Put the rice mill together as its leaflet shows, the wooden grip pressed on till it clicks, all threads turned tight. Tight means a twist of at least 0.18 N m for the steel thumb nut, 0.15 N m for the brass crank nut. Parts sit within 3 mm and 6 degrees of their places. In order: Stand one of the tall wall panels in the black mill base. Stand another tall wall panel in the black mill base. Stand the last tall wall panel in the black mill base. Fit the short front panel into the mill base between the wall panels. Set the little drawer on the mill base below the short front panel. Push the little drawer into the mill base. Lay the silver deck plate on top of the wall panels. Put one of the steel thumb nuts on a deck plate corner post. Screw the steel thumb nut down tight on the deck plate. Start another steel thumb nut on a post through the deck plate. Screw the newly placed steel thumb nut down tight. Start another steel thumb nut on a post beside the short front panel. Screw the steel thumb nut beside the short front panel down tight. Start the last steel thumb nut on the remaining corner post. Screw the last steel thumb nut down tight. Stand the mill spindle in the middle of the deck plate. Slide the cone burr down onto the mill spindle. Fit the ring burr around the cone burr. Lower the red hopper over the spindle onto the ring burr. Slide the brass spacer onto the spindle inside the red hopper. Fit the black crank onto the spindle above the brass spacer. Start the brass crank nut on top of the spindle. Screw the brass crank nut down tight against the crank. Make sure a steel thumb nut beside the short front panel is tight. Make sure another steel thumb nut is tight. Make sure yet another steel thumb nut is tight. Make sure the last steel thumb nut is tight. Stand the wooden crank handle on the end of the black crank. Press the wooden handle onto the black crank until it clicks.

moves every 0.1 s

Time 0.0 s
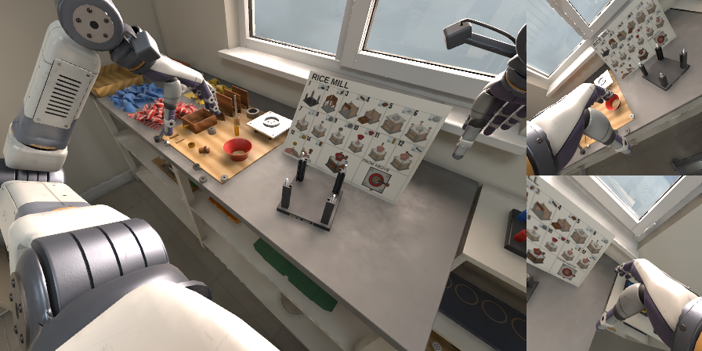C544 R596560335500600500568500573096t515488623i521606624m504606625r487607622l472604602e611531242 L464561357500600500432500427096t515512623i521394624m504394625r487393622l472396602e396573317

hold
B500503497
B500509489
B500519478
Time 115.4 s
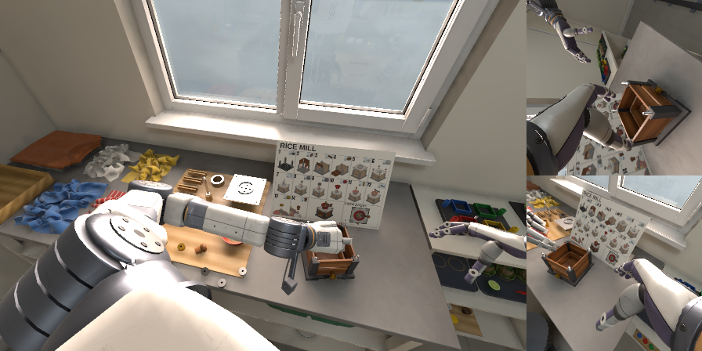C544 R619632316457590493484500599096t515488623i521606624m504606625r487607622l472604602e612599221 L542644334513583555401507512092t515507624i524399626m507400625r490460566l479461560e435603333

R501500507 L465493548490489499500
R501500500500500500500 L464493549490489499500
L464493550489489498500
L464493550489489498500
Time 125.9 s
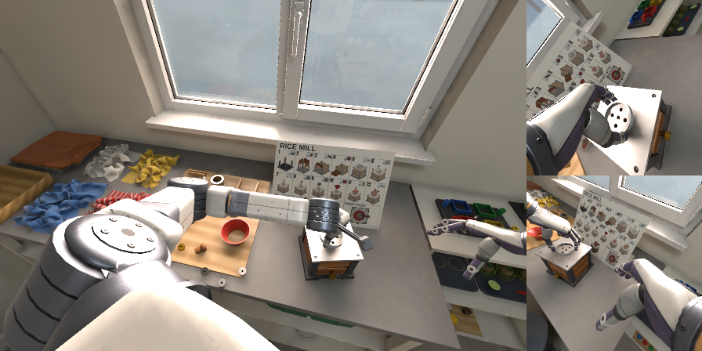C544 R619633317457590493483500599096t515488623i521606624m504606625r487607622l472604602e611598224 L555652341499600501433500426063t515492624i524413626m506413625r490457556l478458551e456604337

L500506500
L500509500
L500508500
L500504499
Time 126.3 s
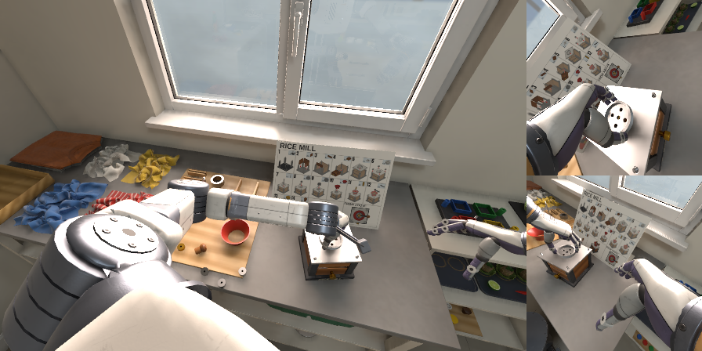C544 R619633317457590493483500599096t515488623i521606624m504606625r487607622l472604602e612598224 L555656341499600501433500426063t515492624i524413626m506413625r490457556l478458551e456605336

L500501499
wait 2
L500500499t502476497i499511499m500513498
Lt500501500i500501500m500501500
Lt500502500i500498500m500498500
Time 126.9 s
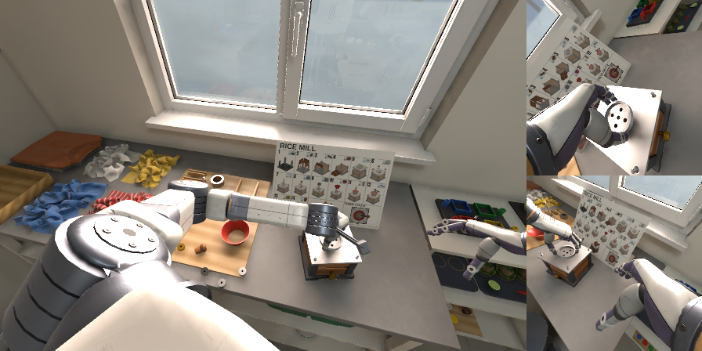C544 R619633317457590493483500599096t515488623i521606624m504606625r487607622l472604602e612598224 L555657341499600501433500426065t515493624i524413625m506412625r490457556l478458551e456606336

L500498500t500503500i500496500m500496500
L499491500t500512499i500489500m500490500r500501502l500501501
L499484500t500518499i500486500m500483500r500502505l501502505
L500481500t500511499i500492500m500490500r500501504l500501504
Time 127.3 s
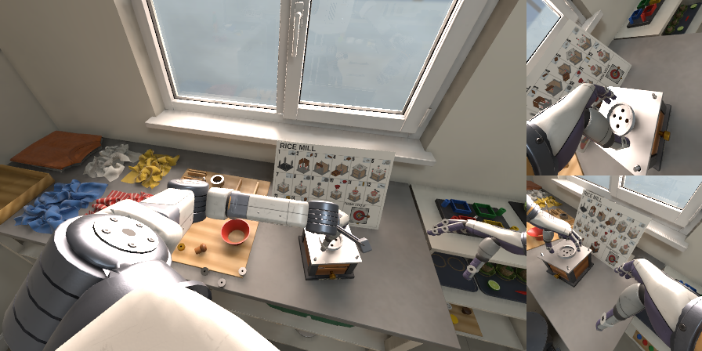C544 R619633317457590493483500599096t515488623i521606624m504606625r487607622l472604602e612598224 L555654341499600501433500426089t515506624i524401626m506401626r490458558l478460552e456605337

L500483500t500502500m500498500r501503504l501502504
L500489500r500502504l501501504
Lt500498501l501500504
Lr500500502
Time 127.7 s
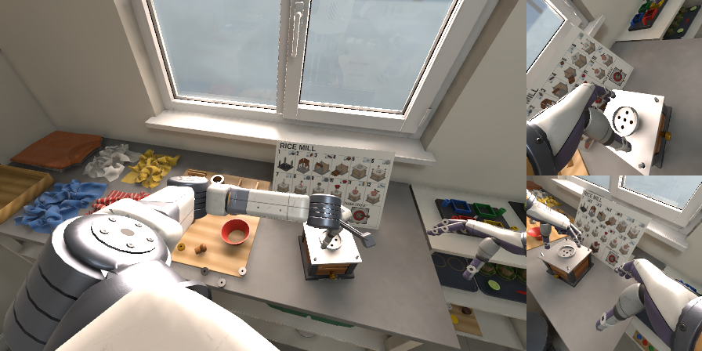C544 R619633317457590493483500599096t515488623i521606624m504606625r487607622l472604602e612598224 L555649341499600501433500426094t515508624i524400626m506399626r490460564l479461558e456603338

Lr500500502l500500502
hold
hold
L500486500t500496500i500505500m500505500r500499501e500493505
L496475499500502500500t500490500i500511500m500511500e497488508
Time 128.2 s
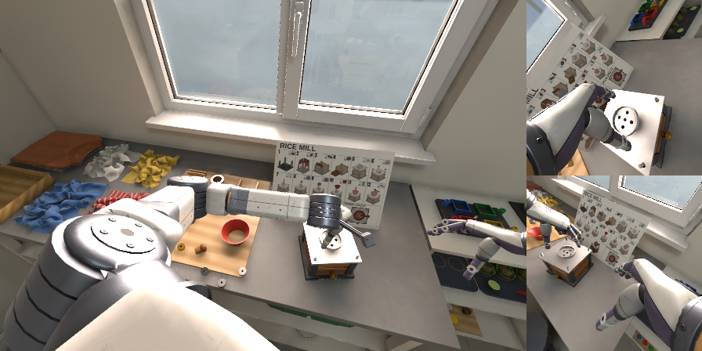C544 R619633317457590493483500599096t515488623i521606624m504606625r487607622l472604602e612598224 L555648341499600501433500426090t515506625i524401626m506400626r490460566l478461560e456603338

L480478495500509500500t500490500i500510500m501511500e476482509
L462494490500518500500t500491499i500509499m501511499
L448508487500524500500t500490499i500510499m500512499
L443515486499526500500t500490500i500511500m500512500
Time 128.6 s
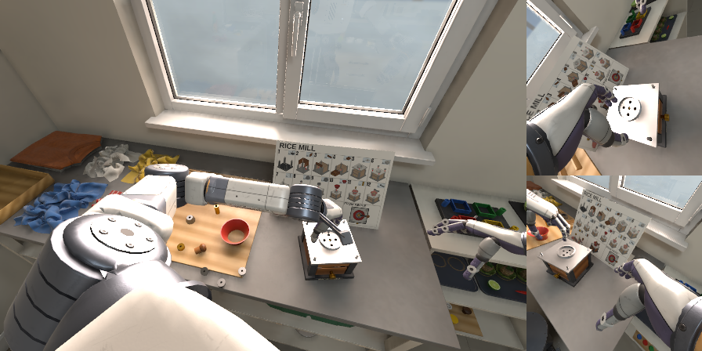C544 R618633317457590493483500599096t515488623i521606624m504606625r487607622l472604602e611598224 L543643338500600501420500440062t515493624i524415625m507415625r490460566l478461560e441595341

L441520485499527500500t500488500i500511500m500510500
L443520485499527500500t500496500i500505500m500505500
L443521485499527500500t500497500i500504500m500503500
L444520485499527500500t500497500
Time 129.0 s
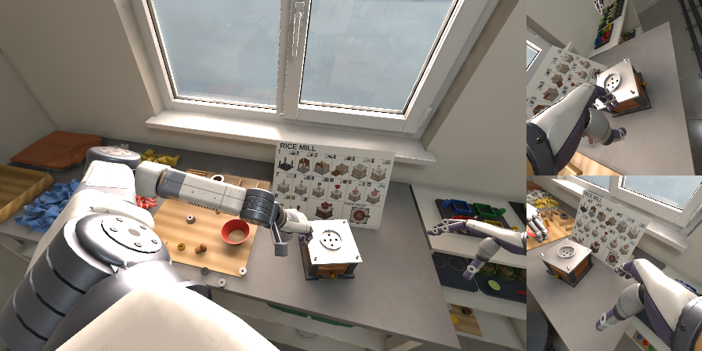C544 R619632317457590493483500599096t515488623i521606624m504606625r487607622l472604602e612598224 L521651333500600501404500472044t515484624i524425625m506425625r490460566l478461560e419580337

L443520485499527500500t501491499i500505499m500505499r500500499l500500499
L444520486499526500500t500498500i500501500m500501500r500501500l501500500
L450518488499523500500i500499500m500499500r500501500
L457515489500521500500r500500501
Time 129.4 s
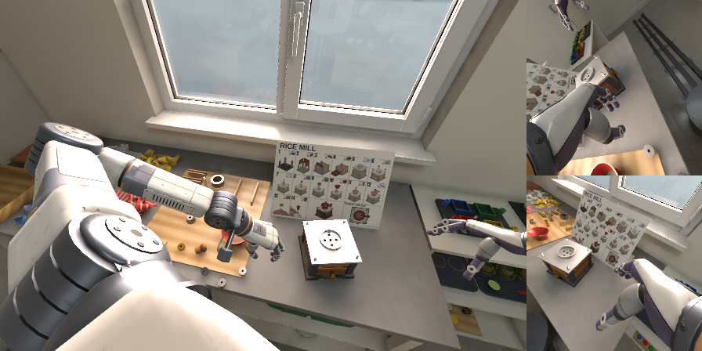C544 R619632317457590493483500599096t515488623i521606624m504606625r487607622l472604602e612598224 L500658327500600500400500505038t515480624i524427625m506427625r490460566l479461560e407565332

L463513490500519500500t500501500r500499500
L463514490500519500500
L462514490500518500500
L461514490500519500500
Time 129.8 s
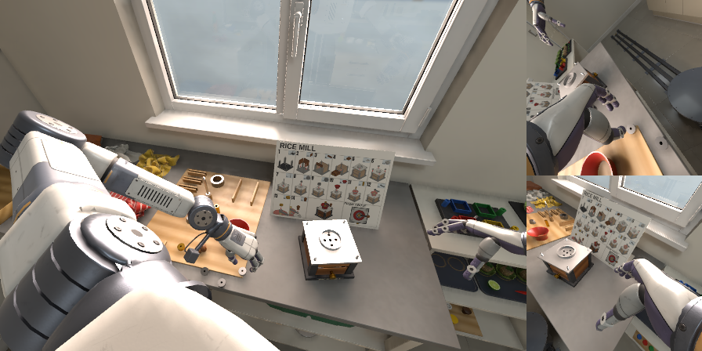C544 R619632317457590493483500599096t515488623i521606624m504606625r487607622l472604602e611598224 L485663324500600501404500529040t515481624i524426625m506426625r490460566l479461560e403559330

L457515489499521500500
L456517489499522500500
L466521491500517499500
L482523495500509499500
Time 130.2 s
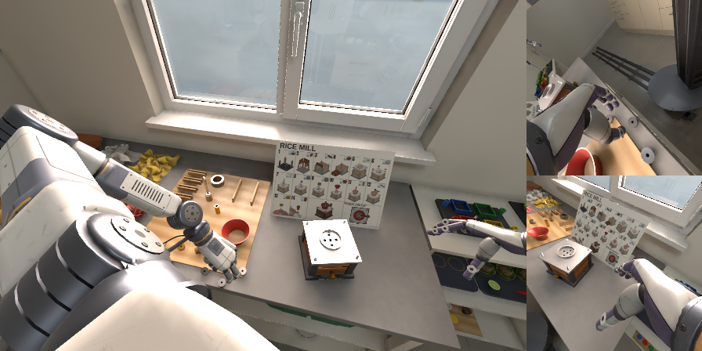C544 R619632317457590493483500599096t515488623i521606624m504606625r487607622l472604602e612598224 L470670320500600500415500552040t515481624i524426625m506426625r490460566l479461560e402557329

L494518498500504500500
hold
L500501500
hold
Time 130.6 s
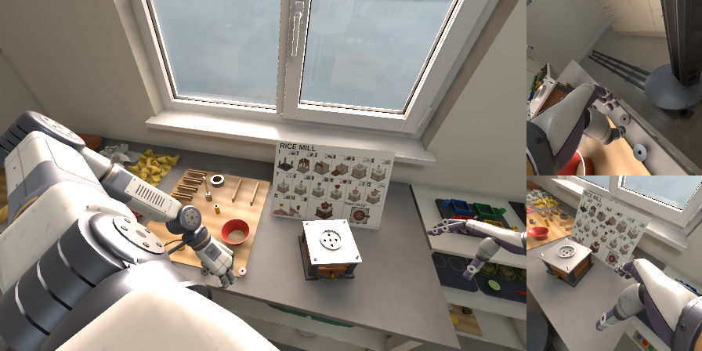C544 R619632317457590493483500599096t515488623i521606624m504606625r487607622l472604602e612598224 L468674319500600500417500555040t515481624i524426625m506426625r490460566l479461560e403560329

hold
L500507500
L501515500
L501521500
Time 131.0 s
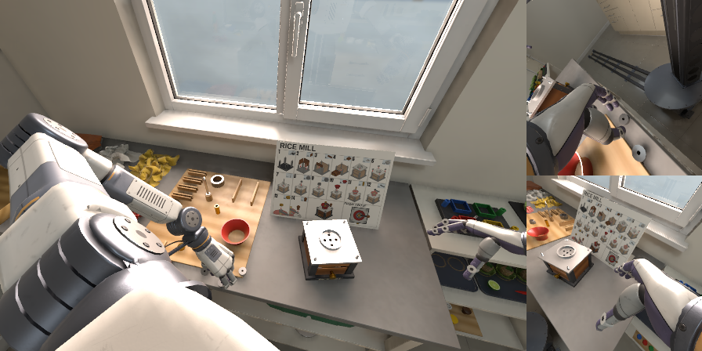C544 R619632317457590493483500599096t515488623i521606624m504606625r487607622l472604602e612598224 L468677319500600500417500555040t515481624i524426625m506426625r490460566l479461560e404562330

L501521500
L500518500
L500513500
L500507500
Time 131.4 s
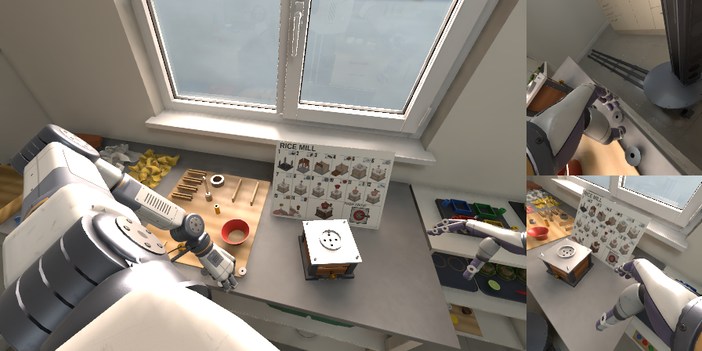C544 R619632317457590493483500599096t515488623i521606624m504606625r487607622l472604602e612598224 L468684319500600500417500555040t515481624i524426625m506426625r490460566l479461560e406567331

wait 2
L500500500
hold
Lt500488500i500511500m500512500
hold
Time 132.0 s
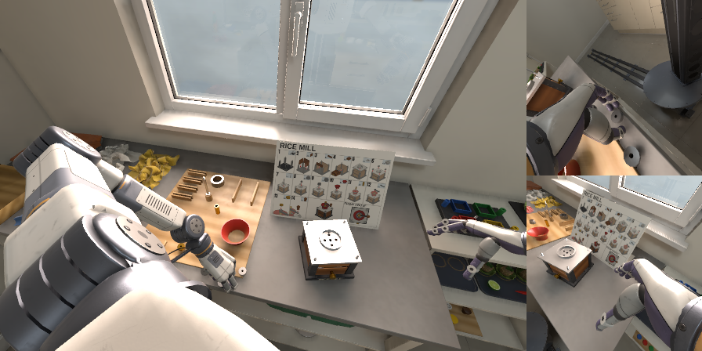C544 R619632317457590493483500599096t515488623i521606624m504606625r487607622l472604602e612598224 L468684319500600500417500555035t515478624i524428625m506428625r490460566l479461560e406568331

Lt500488500i500512500m500512500
Lt500499500i500501500m500501500
Lt500494498i499501499m500502498r500500499l500500499
Lt501487496i499504498m499505497r500500497l500500497
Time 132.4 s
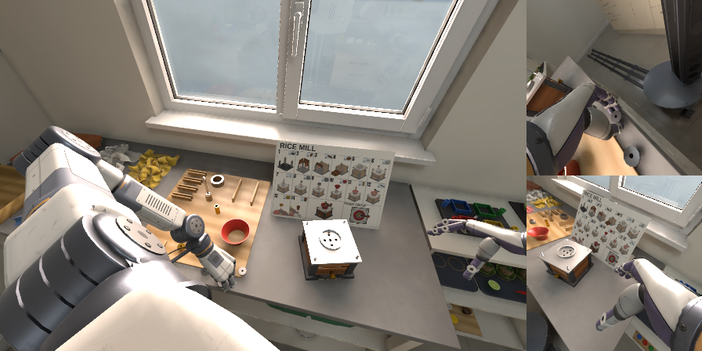C544 R619632317457590493483500599096t515488623i521606624m504606625r487607622l472604602e612598224 L468684319500600500417500555021t515472625i524436626m507436626r490460566l479461560e406568331

Lt501484495i499507498m499507497
Lt501486495r500500497l501500497
Lt501486496i499508498m500509497r500500497l501499497
Lr500500497
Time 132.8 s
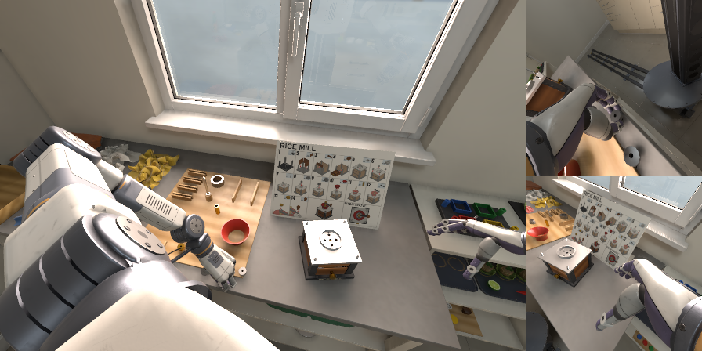C544 R619632317457590493483500599096t515488623i521606624m504606625r487607622l472604602e612598224 L468684319500600500417500555017t515469624i524436625m506436625r490460563l479461556e406568331

Lr500500497l500500498
Lr500500497l500500498
hold
L500498500
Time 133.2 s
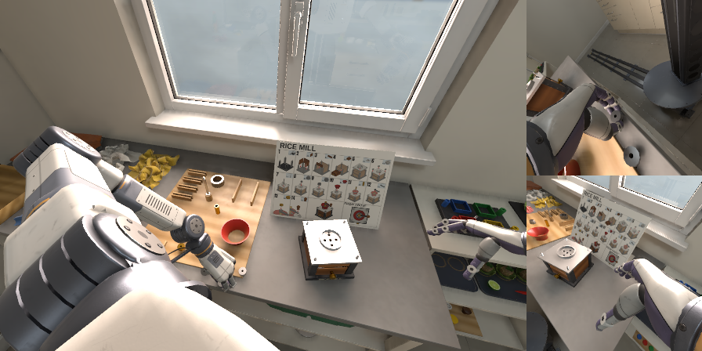C544 R619632317457590493483500599096t515488623i521606624m504606625r487607622l472604602e612598224 L468684319500600500417500555017t515470624i524438625m506437625r491460558l479460553e406568331

L500486500t501485495r499499498l500499499
L501471501500499500500
L507456503500497500500
L517449506500494500500r500499499l500499499
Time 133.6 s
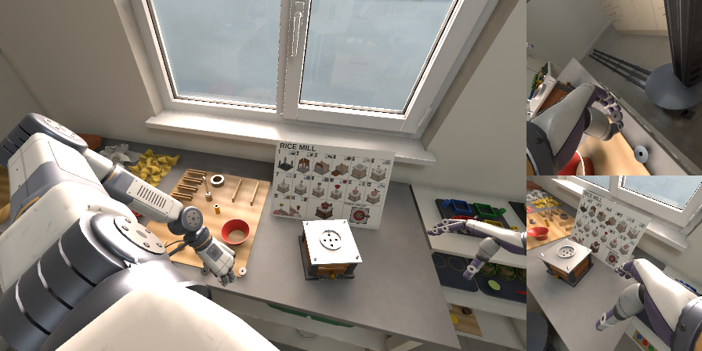C544 R619632317457590493483500599096t515488623i521606624m504606625r487607622l472604602e612598224 L469675319500600500416500554017t515469624i524437625m506436625r490459557l479459552e404561330

L533456512500490500500
L547470518500485500500
L556481522499482500500r500498499
L559484524499481500500
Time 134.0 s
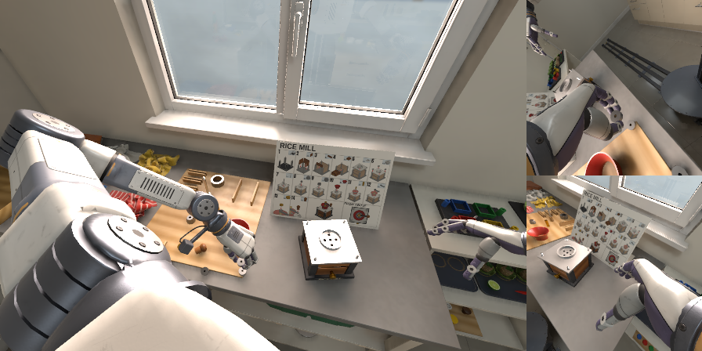C544 R619632317457590493483500599096t515488623i521606624m504606625r487607622l472604602e612598224 L487661327500600500407500536017t515469624i524437625m506436625r490457556l478458551e404559330

L558485523500481500500
L558485522500480500500e523524516
L558485522500480500500
L559484523500480500500
